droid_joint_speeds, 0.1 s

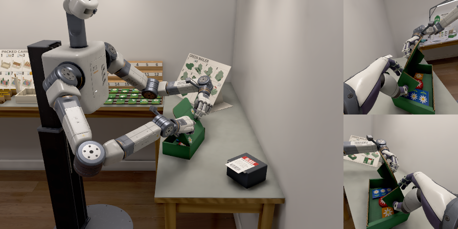R joints 44 42 -61 108 74 -31 13, 506 2 926, -6 60 -80, 72 58 38, 45, tips 15 17 124, 24 77 125, 7 76 125, -10 40 67, -22 39 59. L joints 36 32 -20 77 102 -86 -42, 540 162 926, -30 -52 -80, -42 82 -38, 39, tips 16 -21 124, 23 -76 125, 6 -73 125, -10 -40 63, -22 -39 57. Torso joints 701. Base. Camera 711 -1307 1594, -18 90 -40, 98 19 0

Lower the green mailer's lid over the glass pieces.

[-0.13, 0.05, -0.08, -0.06, 0.71, 0.37, -1.11, 0.55, -0.003, 0.012, 0.001, 0.000, 0.000, 0.000, 0.000, 0.000, 0.000, 0.000, 0.000, 0.000, 0.000, 0.000, 0.000, -0.15, -0.07, 0.12, -0.10, 0.18, -0.11, -0.56, 0.76, 0.000, 0.000, 0.000, 0.001, 0.001, 0.010, 0.000, 0.000, 0.000, 0.000, 0.000, 0.000, 0.009, -0.011, -0.016, 0.000, 0.000, 0.000, 0.00]
